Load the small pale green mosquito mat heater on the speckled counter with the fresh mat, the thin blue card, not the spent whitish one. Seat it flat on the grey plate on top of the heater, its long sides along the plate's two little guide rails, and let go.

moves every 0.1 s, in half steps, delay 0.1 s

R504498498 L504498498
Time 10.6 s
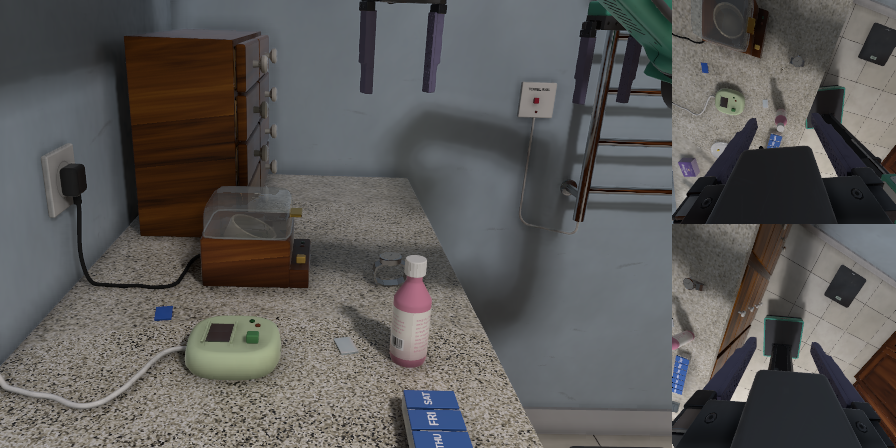C520 R603529483500600500592500538080e675476483 L518522443500600500592500538080e542476373

Le490512503
Le478534503
R502500500 Le472546506
Le475546510
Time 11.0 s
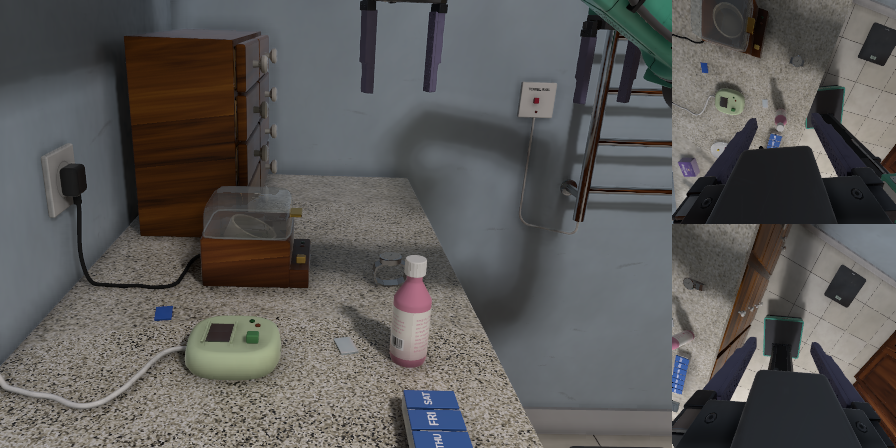C520 R603529483500600500592500538080e675476483 L518522443500600500592500538080e538483374

Le479540511
L502502498500498502472e485530511
L494508496500494504500e494516502
L482520493498488506500e500504496
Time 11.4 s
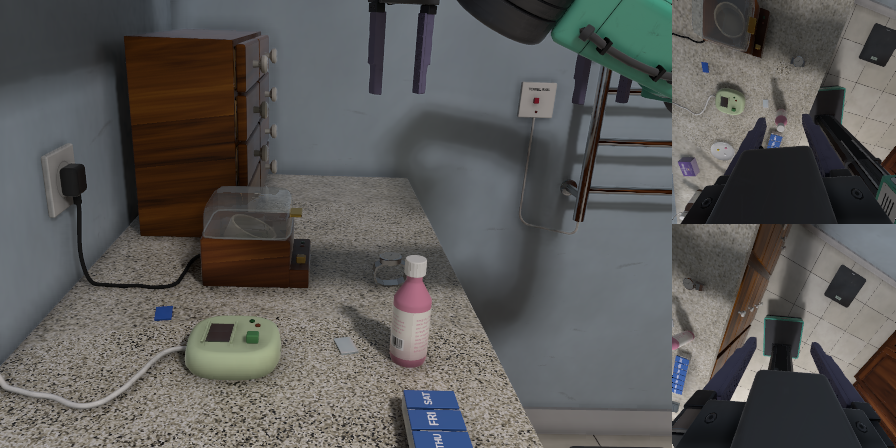C520 R603529483500600500592500538080e675476483 L517523443499600500592501540052e535490375

L461540489499480512500e503500490
L443556486499472516500e499514488
L433564482499466520500e491536493
L429568483499462522500e490546495
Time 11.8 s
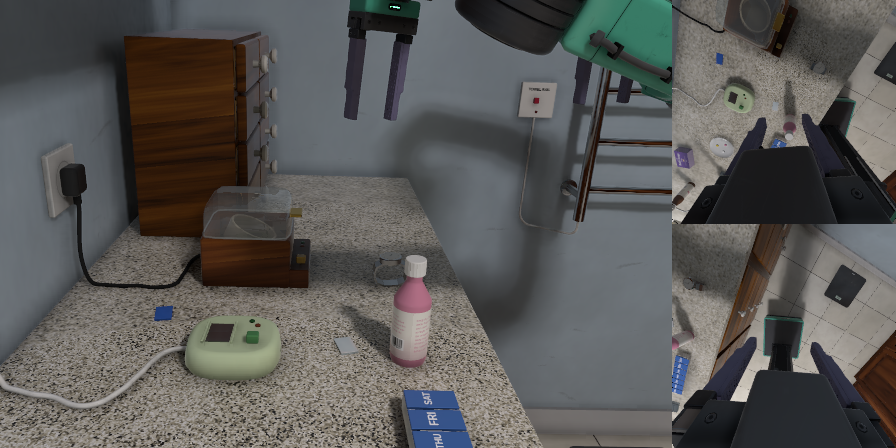C520 R603529483500600500592500538080e675476483 L506535440489599498581510557052e534494372

L427570485501462522500e494540494
L427570487504462524500e498520496
L427568487506464524500
L425566487506464524500
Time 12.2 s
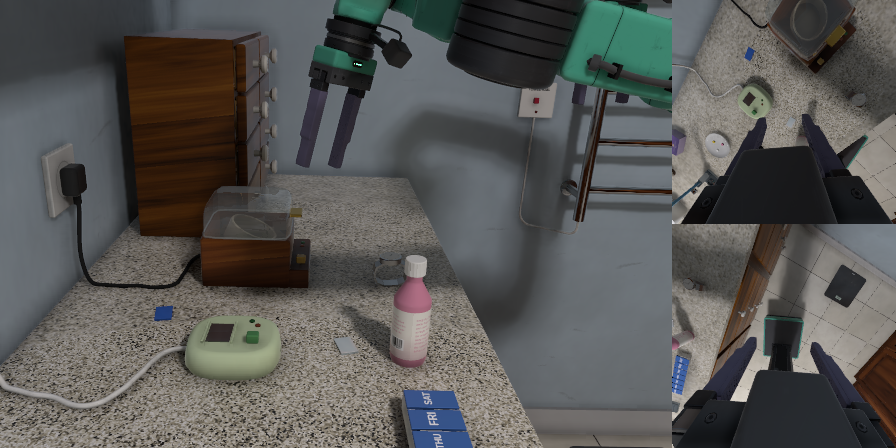C520 R603529483500600500593500538080e675476483 L489550438474597495560520578052e533499372

L423566491508464524500
L421566493510464525500
L421566493512464525500
L422566495512466525500
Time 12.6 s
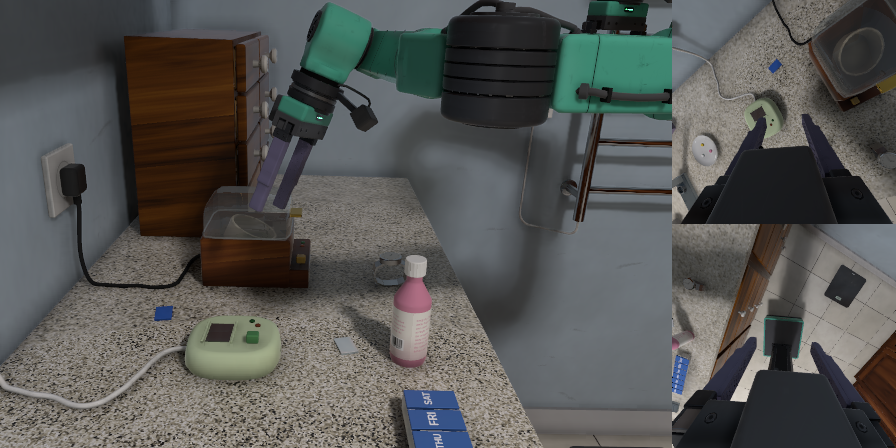C520 R603529483500600500592500538080e675476483 L472565436461592492533522592052e532514376

L422564499512466525500
L424562501514468527500
L424564503514468527500
L426566503516468527500
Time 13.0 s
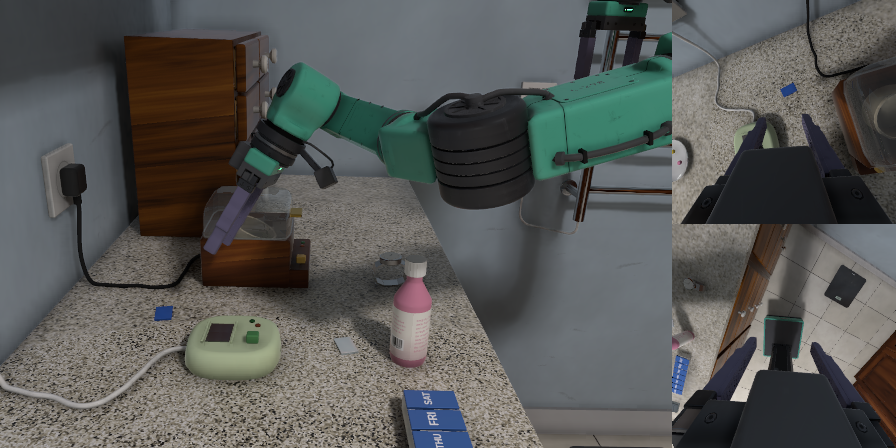C520 R603529483500600500593500538080e675476483 L454579437448585489506516598052e533531386

L430568503518470527500
L436566500518474525500
L452556499513478521500
L470540498511484517500
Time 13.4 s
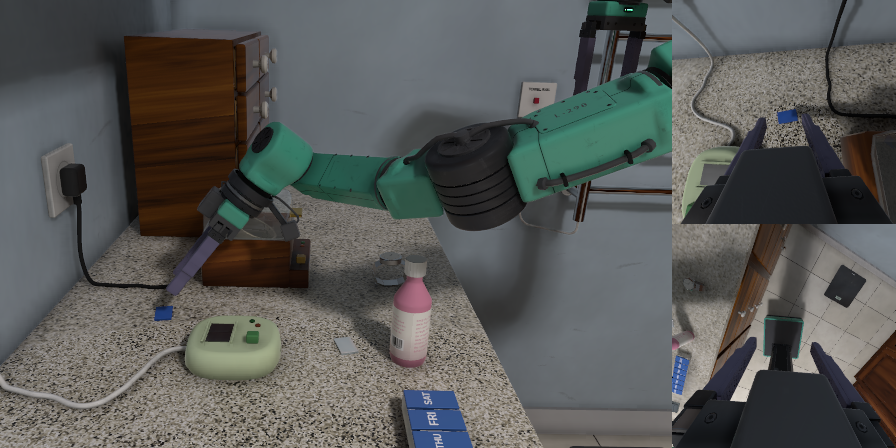C520 R603529483500600500593500538080e675476483 L441594438437577487484504599052e537538401

L484522497507492512500
L494508494
L500500496502498502500
hold
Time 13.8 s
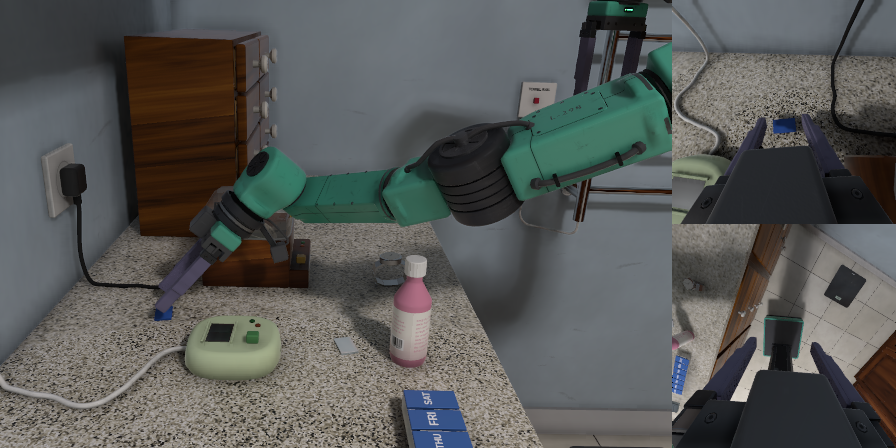C520 R603529483500600500593500538080e675476483 L438597438434574487480500598052e539539406

hold
hold
hold
L504510496
L502520494
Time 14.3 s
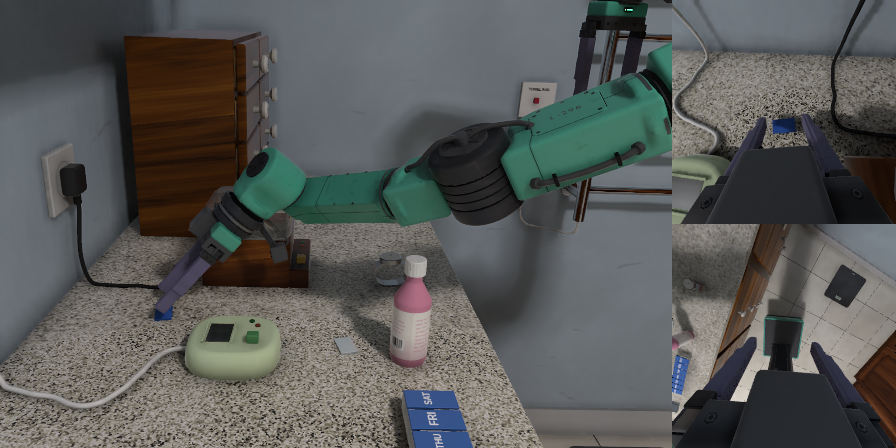C520 R603529483500600500593500538080e675476483 L438599438434574487480500598052e539539407

L502518496
L504512500500500500497
L504506498500500500496
L504502498
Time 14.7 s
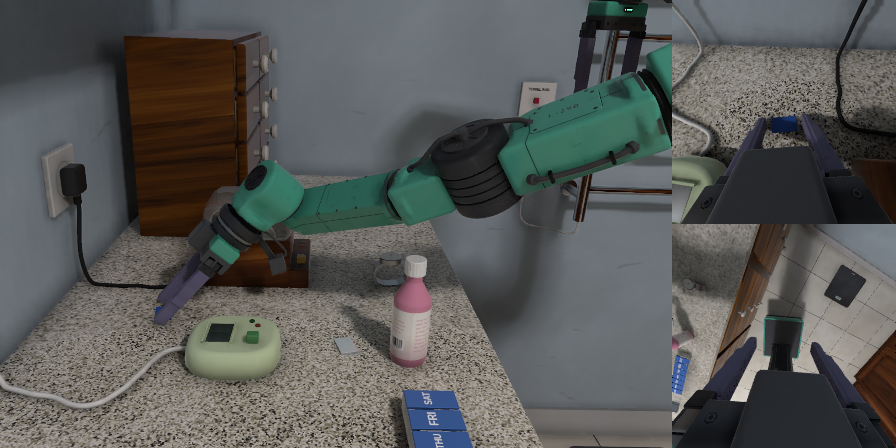C520 R603529483500600500593500538080e675476483 L437602437434574487480500598048e541538413

L506500498500500500497
hold
L504502498500500500497
hold
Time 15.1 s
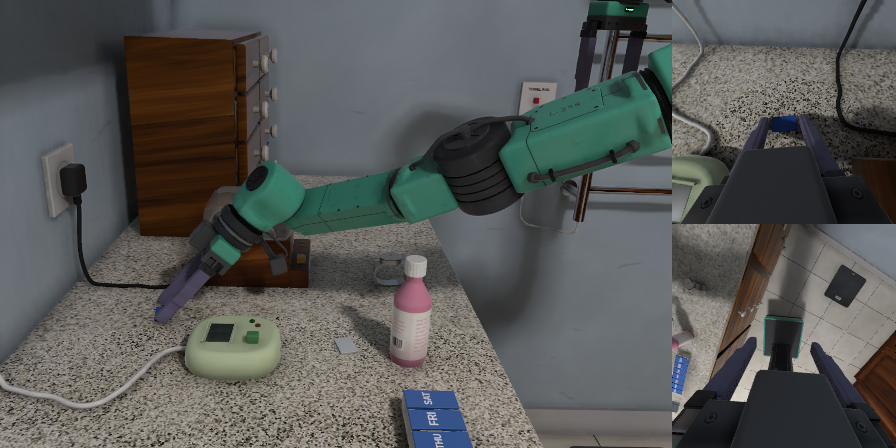C520 R603529483500600500592500538080e675476483 L437602437434574486480500598042e541538413

L504502498500500500497
hold
L504502498500500500497
hold
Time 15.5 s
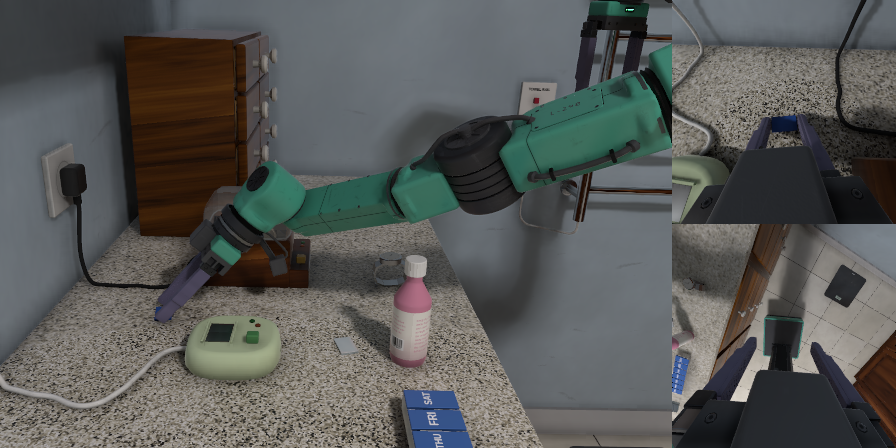C520 R603529483500600500593500538080e675476483 L437602438433573486480500598038e541539414

L504502498500500498497
hold
hold
L506494498
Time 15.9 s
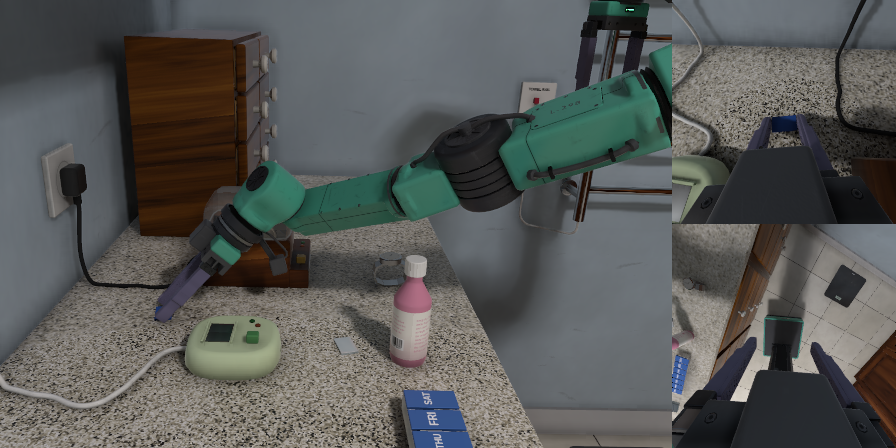C520 R603529483500600500593500538080e675476483 L437602438434574486480500598037e541538415

L508482495
L513458485500504500500
L521438477500508500500e487514401
L534434462502510500500e493504390
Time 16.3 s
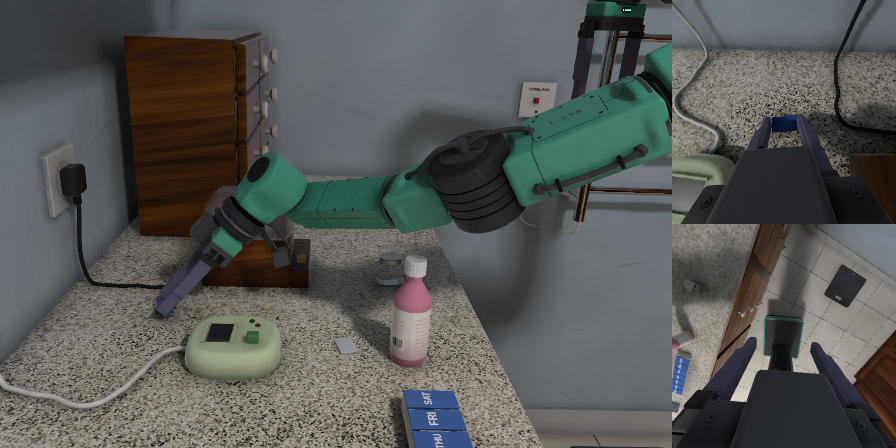C520 R603529483500600500593500538080e675476483 L439595436434574488483500598037e538541398

L549442449502510500500
L559458448500510500500e511486387
L561474450500510500500e530512414
L560486444498510500500e549534427
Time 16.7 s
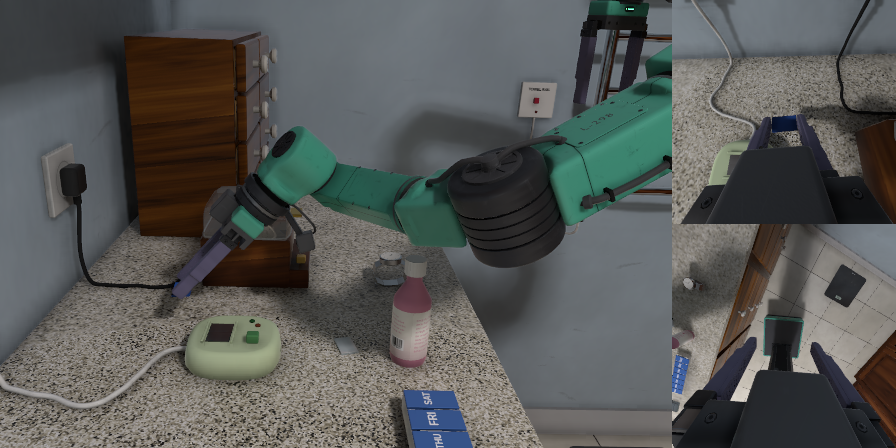C520 R603528483500600500593500538080e675476483 L450586425433574495491499600037e541541374

L560496436498510500500
L556504438500508500500
L543508451500504500500
R504498498 L528510468498502500500
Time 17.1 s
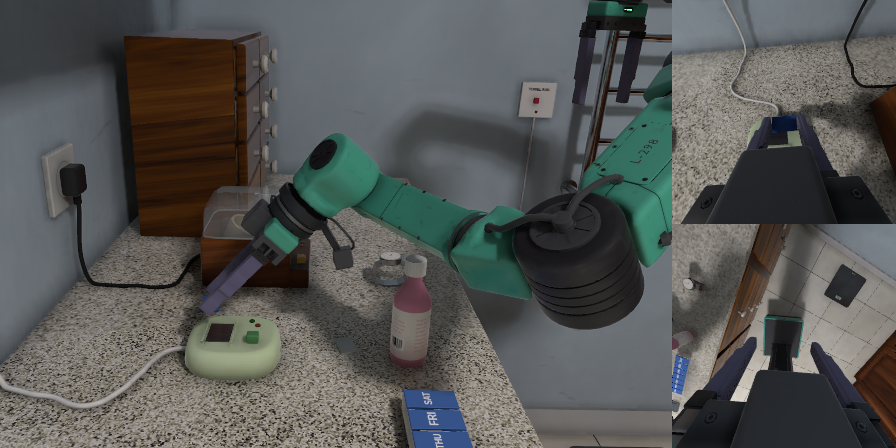C520 R603529483500600500592500538080e675476483 L461586413432574499497499600037e553547360

L517508485
L508504493
L504500498500500500500
hold
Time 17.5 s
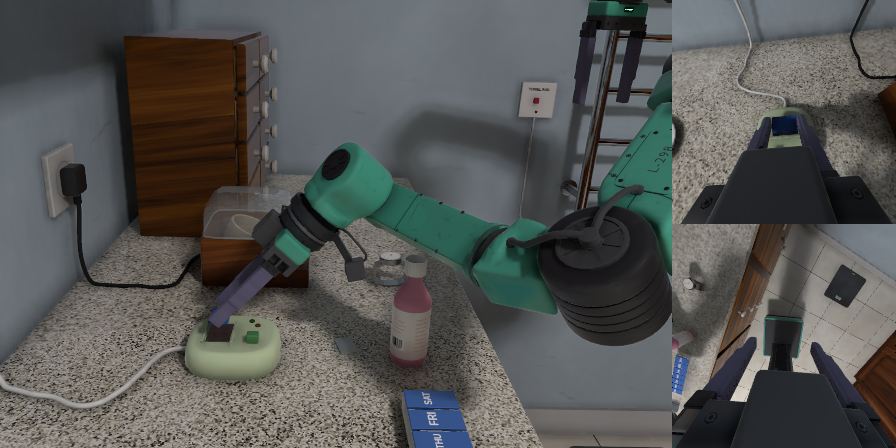C520 R603529483500600500593500538080e675476483 L463588411432574499498500600037e555547359

L504498498
hold
hold
hold
L504496498
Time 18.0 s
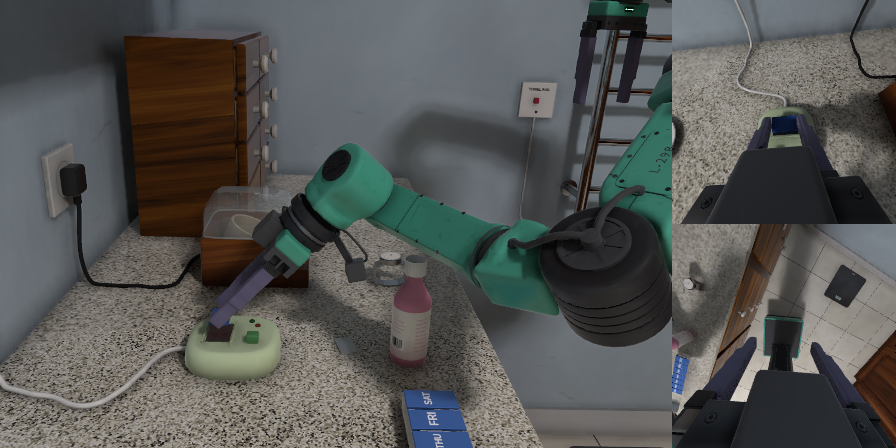C520 R603529483500600500593500538080e675476483 L463588411432574499498500600037e555547359

hold
hold
hold
L502510500
L502522500
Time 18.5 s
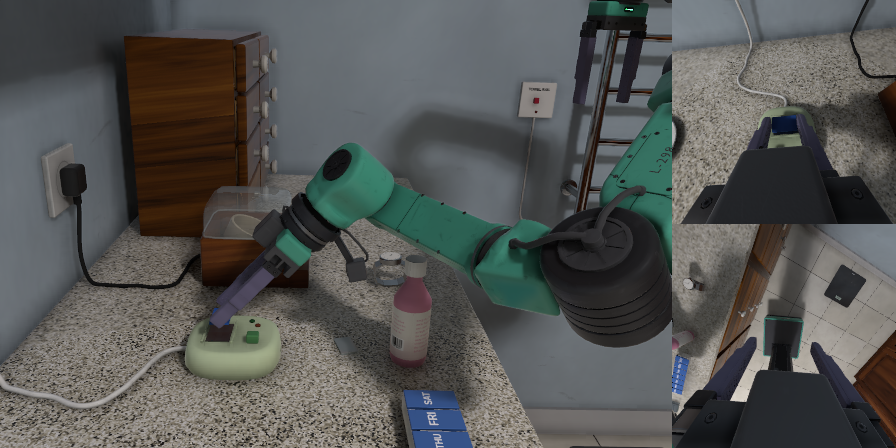C520 R603529483500600500593500538080e675476483 L463589411432574499498500600037e555548359

L502522500
L502516498
L502508500
L502504500500500500515
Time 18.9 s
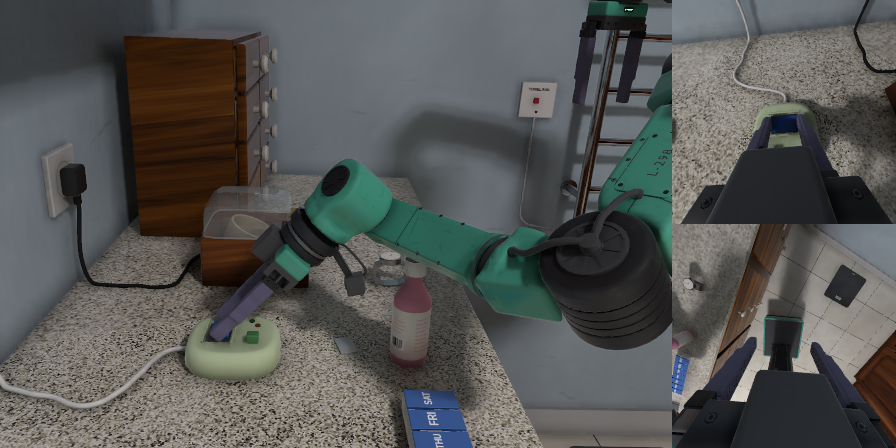C520 R603529483500600500593500538080e675476483 L463593411432574499498500600037e556549359

hold
hold
hold
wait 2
L504484498500500500528
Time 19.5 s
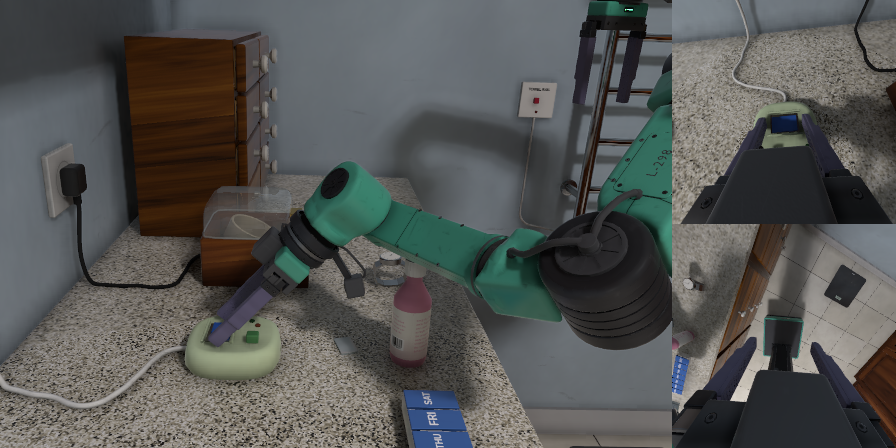C520 R603529483500600500593500538080e675476483 L463593411433574499498500600052e556549359

L506470498
L510448497e495488490
L516428497e495484488
L524422496
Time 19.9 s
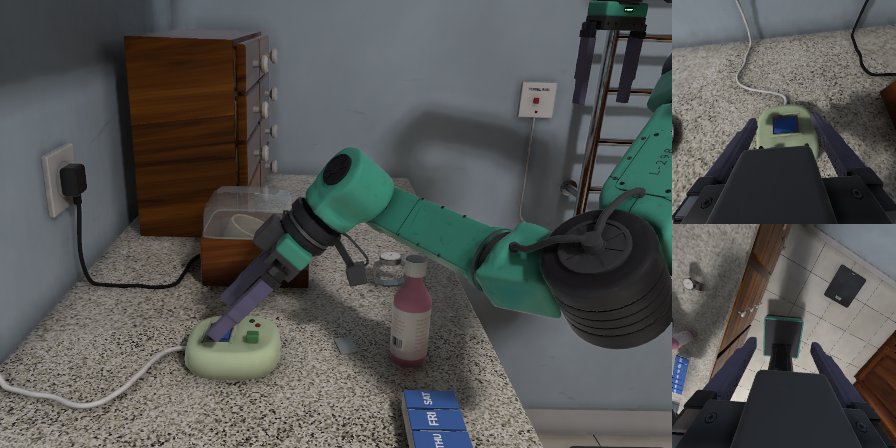C520 R603529483500600500593500538080e675476483 L464585411433574499498500600080e555547357

L528430496
L524452496500500500500
L516472497
L508488497
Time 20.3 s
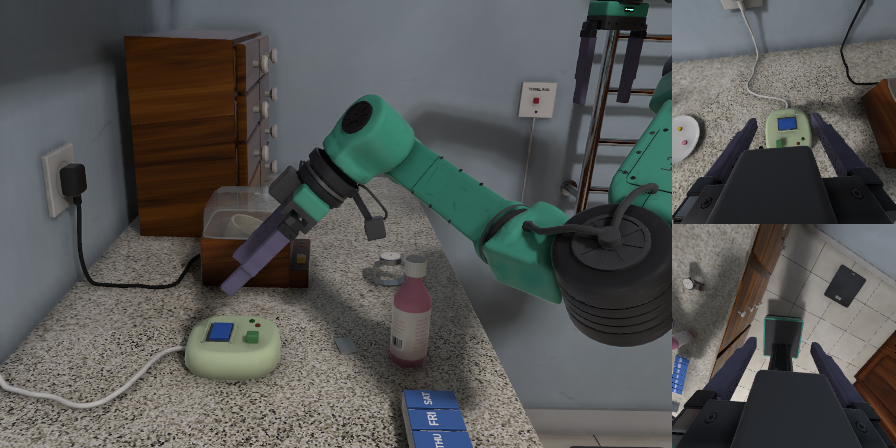C520 R603529483500600500593500538080e675476483 L469573410433574499498500600080e556546356

hold
hold
hold
hold
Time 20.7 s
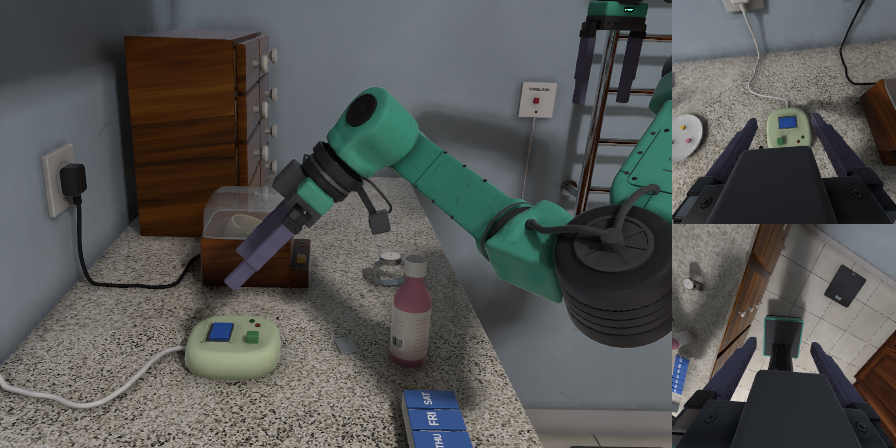C520 R603529483500600500592500538080e675476483 L469572410433574499498500600080e556546356

hold
hold
hold
hold
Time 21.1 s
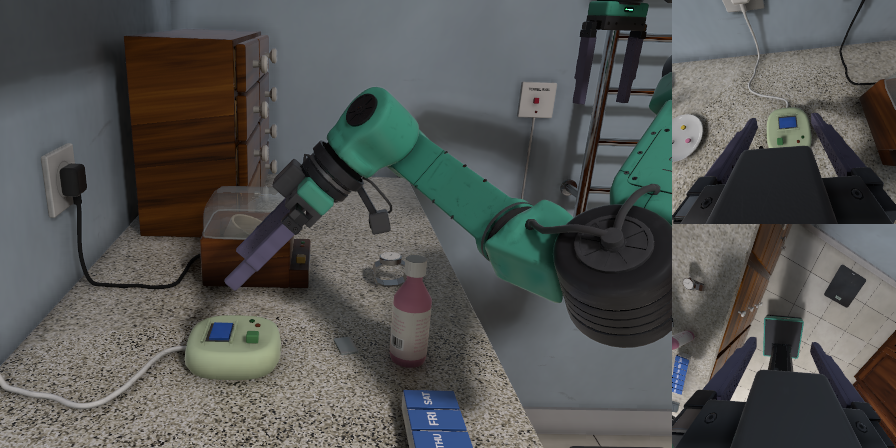C520 R603529483500600500593500538080e675476483 L470572410433574499498500600080e556546356

hold
hold
hold
hold
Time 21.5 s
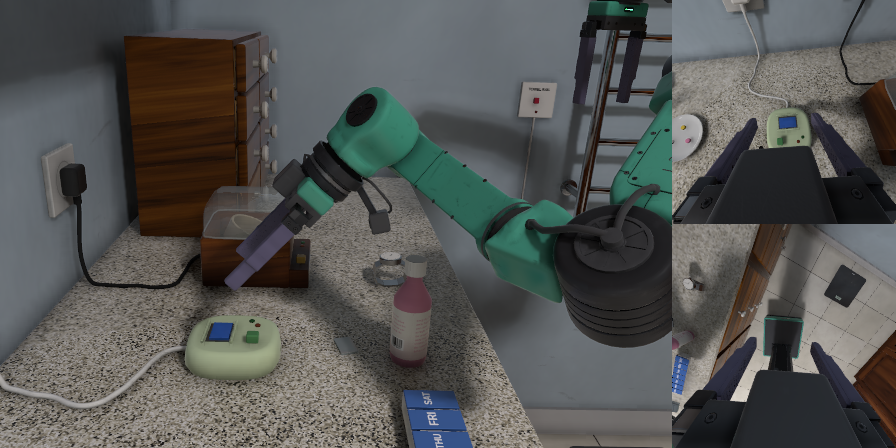C520 R603529483500600500593500538080e675476483 L469572410433574499498500600080e556546356

done
